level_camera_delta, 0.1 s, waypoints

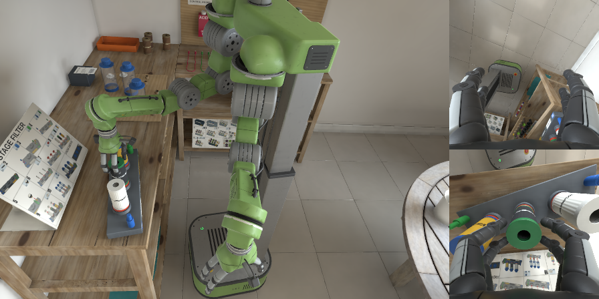R -346 801 748, 0 100 0, -3 0 -100, 55, tips 19 -36 146, 18 35 146, -18 35 146, -18 -36 146. L 77 743 327, 0 100 0, -92 0 -40, 126, tips 18 74 147, 18 -74 147, -18 -74 147, -18 74 147. Base. Camera 965, 5 68 73, 100 -8 0

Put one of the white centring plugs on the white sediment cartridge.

R499487501500500500498t500502501i500498501m500498501r500502501 L500500500500501500500 B500500500
